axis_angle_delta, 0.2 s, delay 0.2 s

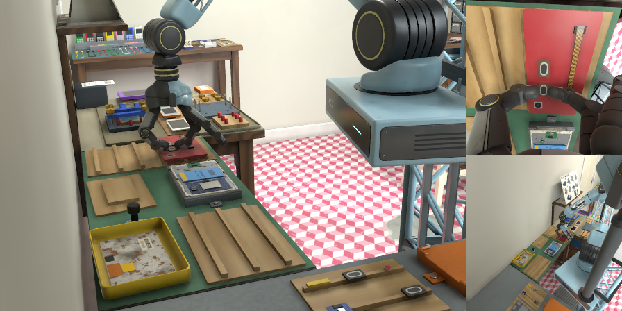R 533 -251 24, 1 0 -100, -97 -23 0, 12, tips 0 -20 158, 30 125 157, 0 16 160, -30 124 157. Base. Camera 428 1025 442, -4 -94 -33, -100 5 -4

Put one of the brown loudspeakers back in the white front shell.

position: 0.0 0.0 0.3; gripper: 0.0; thumb: 0.0 0.5 -0.2; index: 0.0 -1.3 1.1; middle: 0.0 -0.7 -0.3; ring: 0.0 -1.2 0.9
base: 0.0 0.0 0.0
